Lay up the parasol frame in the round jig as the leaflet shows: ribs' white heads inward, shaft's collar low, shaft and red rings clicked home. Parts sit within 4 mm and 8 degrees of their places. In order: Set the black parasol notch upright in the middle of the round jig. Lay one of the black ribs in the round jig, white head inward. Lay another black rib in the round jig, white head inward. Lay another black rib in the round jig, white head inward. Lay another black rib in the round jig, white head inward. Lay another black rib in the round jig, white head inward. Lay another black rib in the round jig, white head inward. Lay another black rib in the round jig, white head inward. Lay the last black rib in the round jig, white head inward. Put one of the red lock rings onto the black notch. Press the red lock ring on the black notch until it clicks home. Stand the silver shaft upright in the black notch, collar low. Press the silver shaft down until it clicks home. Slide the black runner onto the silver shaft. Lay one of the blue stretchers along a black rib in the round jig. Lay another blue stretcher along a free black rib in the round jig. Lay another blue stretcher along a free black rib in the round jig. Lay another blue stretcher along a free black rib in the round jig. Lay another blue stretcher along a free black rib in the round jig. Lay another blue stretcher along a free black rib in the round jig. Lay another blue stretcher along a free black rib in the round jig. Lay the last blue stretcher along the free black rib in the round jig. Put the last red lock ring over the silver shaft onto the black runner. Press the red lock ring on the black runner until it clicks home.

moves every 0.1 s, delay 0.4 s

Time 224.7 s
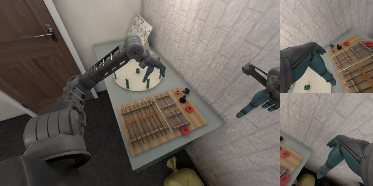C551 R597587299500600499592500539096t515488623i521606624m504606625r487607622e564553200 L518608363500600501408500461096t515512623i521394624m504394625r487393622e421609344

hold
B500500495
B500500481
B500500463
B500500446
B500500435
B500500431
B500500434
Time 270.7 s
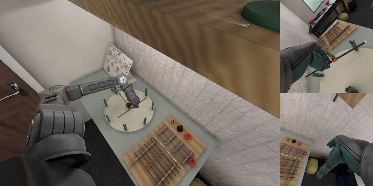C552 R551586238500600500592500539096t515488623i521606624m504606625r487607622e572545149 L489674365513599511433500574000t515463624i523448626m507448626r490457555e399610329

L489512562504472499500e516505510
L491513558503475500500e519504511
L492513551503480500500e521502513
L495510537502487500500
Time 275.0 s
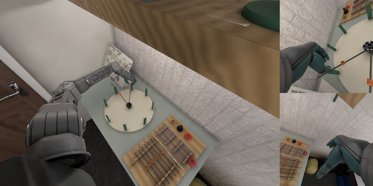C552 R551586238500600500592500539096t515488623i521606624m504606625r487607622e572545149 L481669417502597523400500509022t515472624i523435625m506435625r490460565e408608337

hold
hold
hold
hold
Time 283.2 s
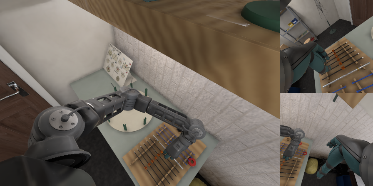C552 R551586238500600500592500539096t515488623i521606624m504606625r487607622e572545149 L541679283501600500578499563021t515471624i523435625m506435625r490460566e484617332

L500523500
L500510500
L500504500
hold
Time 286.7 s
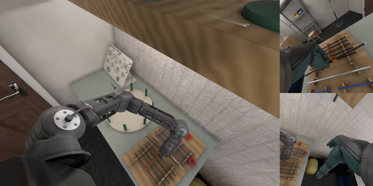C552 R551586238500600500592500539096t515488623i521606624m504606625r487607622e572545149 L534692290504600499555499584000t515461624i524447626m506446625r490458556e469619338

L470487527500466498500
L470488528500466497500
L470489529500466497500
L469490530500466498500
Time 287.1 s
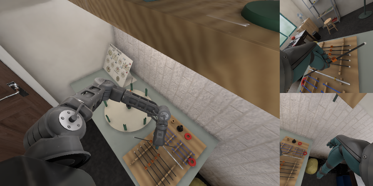C552 R551586238500600500592500539096t515488623i521606624m504606625r487607622e572545149 L523684301507600500511499599000t515461624i524447626m506446625r490458556e445608348

L469491530500466498500
L469492530501466498500
L469493530502466498500
L469493530502466498500
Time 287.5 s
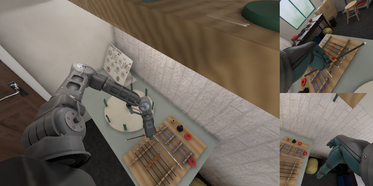C552 R551586238500600500592500539096t515488623i521606624m504606625r487607622e572545149 L511679312509600503464500593000t515461624i524447626m506446625r490458556e425587352

L469494530502466498500
L469495530502465498500
L469496530502465498500
L469496530503466499500
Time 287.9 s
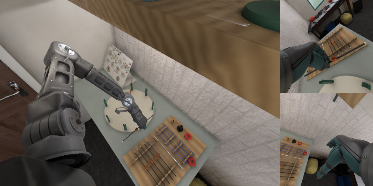C552 R551586238500600500592500539096t515488623i521606624m504606625r487607622e572545149 L498676324508599508425500566000t515461624i524447626m506446625r490458556e417563350

L469497530503467500500
L468498530502466500500
L469498530502466500500e501486495
L469499530503466500500e503489497
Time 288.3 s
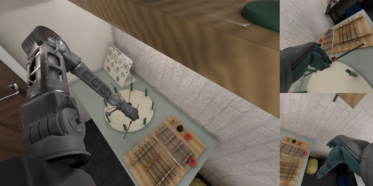C552 R551586238500600500592500539096t515488623i521606624m504606625r487607622e572545149 L486675336504599514403501524000t515461624i524447626m506446625r490458556e413551346

L470500530503466501500
L469501530502466501500
L469502530502466501500
L470502530502466501500
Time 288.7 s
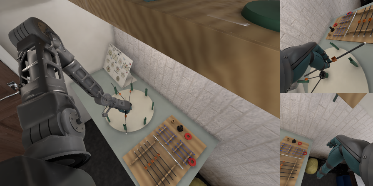C552 R551586238500600500592500539096t515488623i521606624m504606625r487607622e572545149 L473674349497599516403501476000t515461624i524447626m506446625r490458556e414544344

L471504529502466501500
L471505529502466502500
L472507529502466502500
L472509529501466502500
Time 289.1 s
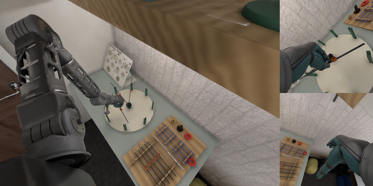C552 R551585238500600500592500539096t515488623i521606624m504606625r487607622e572545149 L460675361488598515425500434000t515461624i524447626m506446625r490458556e414543344

L473511527501469502500
L475514525500474502500
L479514520500482501500
L486512514500490501500
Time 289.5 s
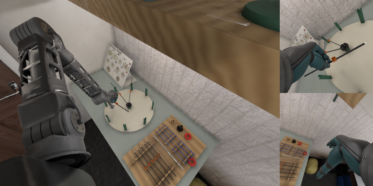C552 R551585238500600500592500539096t515488623i521606624m504606625r487607622e572545149 L448678373479597508463500407000t515461624i524447626m506446625r490458556e414547345

L492508508501496501500
L497504503
hold
L500499500500500500500
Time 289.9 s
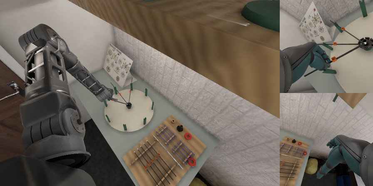C552 R551585238500600500592500539096t515488623i521606624m504606625r487607622e572545149 L439683381476597502490499400000t515461624i524447626m506446625r490458556e415552347

hold
L500500500
hold
hold
L502501498500498500500
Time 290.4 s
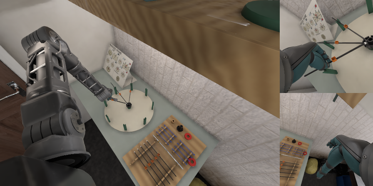C552 R551585238500600500592500539096t515488623i521606624m504606625r487607622e572545149 L439684382476597502491500400000t515461624i524447626m506446625r490458556e415553347

L504503497500497500500
L504505497
L502507499
L500508500
L500509500
L500509500
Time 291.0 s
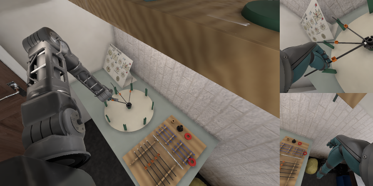C552 R551585238500600500592500539096t515488623i521606624m504606625r487607622e572545149 L440685381476597501494500400000t515461624i524447626m506446625r490458556e415555348

L500509500
L500507500500499499500
L500507500500499498500
L500505501500499498500
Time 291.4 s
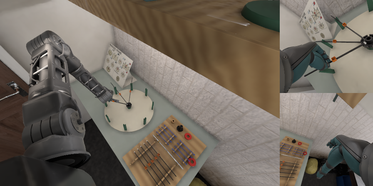C552 R551585238500600500592500539096t515488623i521606624m504606625r487607622e572545149 L440688381476597501494500400000t515461624i524447626m506446625r490458556e415558349

L499504501500500498500
hold
hold
hold
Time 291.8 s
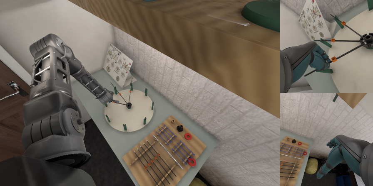C552 R551585238500600500592500539096t515488623i521606624m504606625r487607622e572545149 L440691381477597501495500400000t515461624i524447626m506446625r490458556e415560349

L500500500t501495498i499503498m500502499
Lt500499500i500501500m500501500
Lt500502500i500498500m500498500
Lt500504500i500496500m500496500
L500496499t500510500i501488500m500489500r500501503
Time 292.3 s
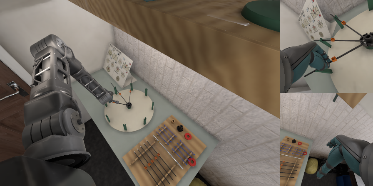C552 R551585238500600500592500539096t515488623i521606624m504606625r487607622e572545149 L440692381479598501495500400000t515461624i524447626m506446625r490458556e415560349

L501491498i500489499m500491500r500501505
L506482494500501499500t500506500i500493500r500501506
L513476487500503499500r500501506
L524475476500507498500r500501505
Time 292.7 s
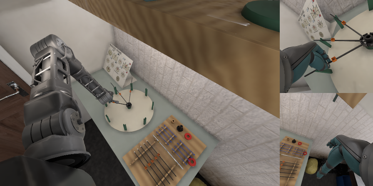C552 R551585238500600500592500539096t515488623i521606624m504606625r487607622e572545149 L440692381479598501495500400006t515464624i524444626m506443625r490458556e415560349

L533479466500510497500
L540486458499512497500r500500502
L542492455499513497500
L544497454499513497500
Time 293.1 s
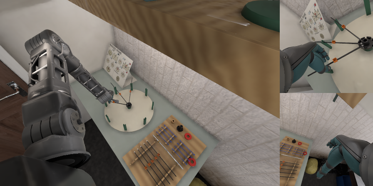C552 R551585238500600500592500539096t515488623i521606624m504606625r487607622e572545149 L443684377479598502492500400022t515471625i524435626m506435625r490460563e414553347

L544500454499513496500
L544503454499513497500
L544505454498512497500
L545506454498512497500
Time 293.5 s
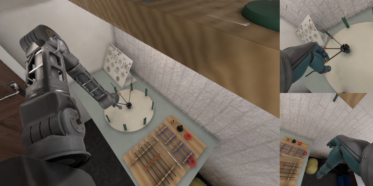C552 R551585238500600500592500539096t515488623i521606624m504606625r487607622e572545149 L459678361484599505475501403022t515472625i524435626m506435625r490460566e415554348

L544508455498512497500
L544509454499512497500
L543511455499512497500
L544512455498512497500
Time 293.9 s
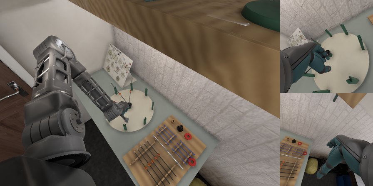C552 R551585238500600499592500539096t515488623i521606624m504606625r487607622e572545149 L476679342489599505459500409022t515472625i524435626m506435625r490460566e417569351

L543514456498512497500
L543515455498512497500
L542517456498512498500
L542520457497512498500
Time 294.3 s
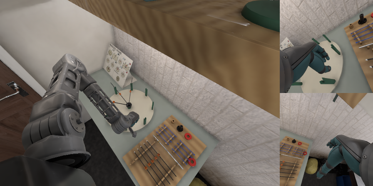C552 R551585238500600499592500539096t515488623i521606624m504606625r487607622e572545149 L494683324494600505445501417022t515472625i524435626m506435625r490460566e423591351

L540522459498511498500
L535524462498510498500
L530524468498508498500e525529481
L521520479499505499500
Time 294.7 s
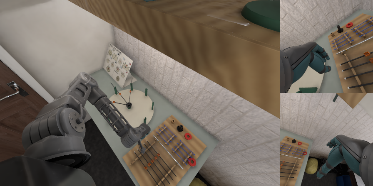C552 R551585238500600499592500539096t515488623i521606624m504606625r487607622e572545149 L511689306498600503432501427022t515472625i524435626m506435625r490460566e433612344

L512513488
L505506494
hold
hold
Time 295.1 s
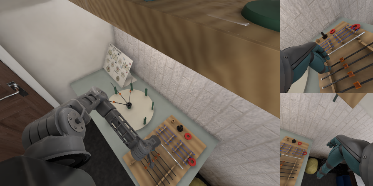C552 R551585238500600499592500539096t515488623i521606624m504606625r487607622e572545149 L525698292500600500423500436022t515472625i524435626m506435625r490460566e443625337

L499500501
hold
hold
hold
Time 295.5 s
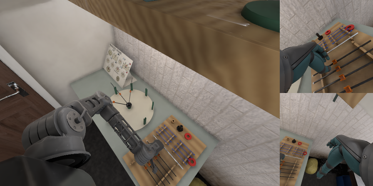C552 R551586238500600500592500539096t515488623i521606624m504606625r487607622e572545149 L527701290500600500423501437022t515472625i524435626m506435625r490460566e444627335

L499502501
L498505501499500500500
L498508502
L498510502
L499509501
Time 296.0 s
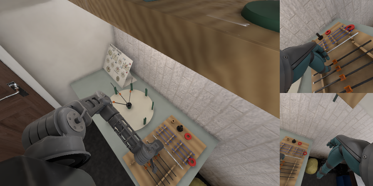C552 R551586238500600500592500539096t515488623i521606624m504606625r487607622e572545149 L527701290501600500423501437022t515472625i524435626m506435625r490460566e444627335

L500507499
hold
hold
L499500500
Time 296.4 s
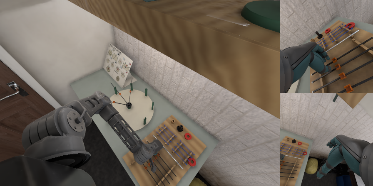C552 R551586238500600500592500539096t515488623i521606624m504606625r487607622e572545149 L526705291501600499423500437022t515471625i524435626m506435625r490460566e443627335

Lt501500500
hold
Lt500495500i500507499m500505500
L500501500
L500502500i500506500m500505500
Lt500496500i500504500m500505500
Lt500496500i500504500m500505500
